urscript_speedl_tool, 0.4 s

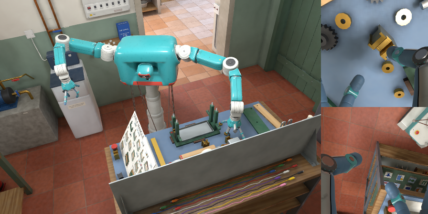R -686 1010 1272, 0 100 1, 98 0 -22, 46, tips 0 -29 123, 96 0 109, 0 30 123, -96 0 109. L 357 1181 1016, 0 100 0, -82 0 -57, 44, tips 0 29 123, 96 0 109, 0 -29 123, -96 0 108. Base. Camera 1292, -6 67 74, 100 8 0

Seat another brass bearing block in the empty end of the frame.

speedl(in_tool([0.004, -0.003, 0.001, 0.00, 0.00, 0.00]), a=5) # right
rq_move(161) # right
set_thumb([0.000, 0.000, 0.000]) # right
set_index([0.000, 0.000, 0.000]) # right
set_middle([0.000, 0.000, 0.000]) # right
set_ring([0.000, 0.000, 0.000]) # right
speedl(in_tool([-0.002, 0.013, 0.016, 0.00, 0.00, 0.00]), a=5) # left
rq_move(165) # left
set_thumb([0.000, 0.000, 0.000]) # left
set_index([0.000, 0.000, 0.000]) # left
set_middle([0.000, 0.000, 0.000]) # left
set_ring([0.000, 0.000, 0.000]) # left
set_base([0.000, 0.000, 0.002])
